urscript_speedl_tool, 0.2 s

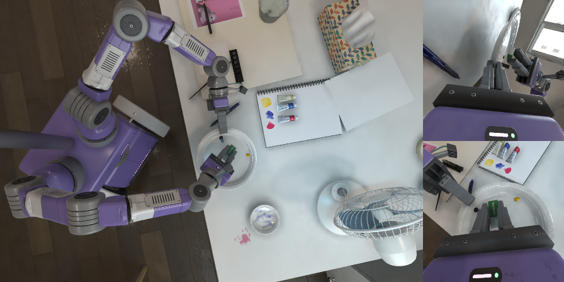R 60 982 11, 47 65 60, 78 1 -62, 21. L 39 1012 93, 11 39 -91, 7 -92 -38, 7. Camera 1825, 0 100 5, 100 0 0

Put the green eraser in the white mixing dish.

speedl(in_tool([0.054, 0.067, -0.081, -0.23, 0.07, 0.18]), a=5) # right
rq_move(254) # right
speedl(in_tool([0.000, 0.000, 0.000, 0.00, 0.00, 0.00]), a=5) # left
rq_move(254) # left
